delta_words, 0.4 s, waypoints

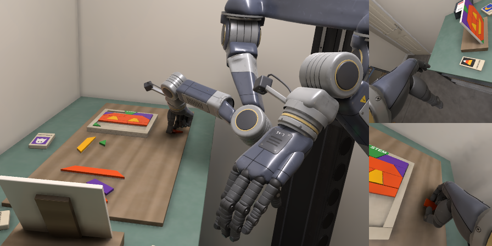R -7 504 1255, -13 99 5, 38 0 93, 9, tips 18 29 106, 18 62 108, 7 43 74, -10 40 65, -21 39 59. L 124 319 491, 0 100 0, 80 0 60, 96, tips 15 12 123, 21 -106 124, 4 -106 125, -13 -107 122, -28 -104 102. Base. Camera 517, 2 35 94, 100 -7 0

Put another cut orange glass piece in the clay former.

R left 1 up 4 close 9t500508498i501494498m500500495r500500495l502500496 L right 0 tipaway 0 B500500500
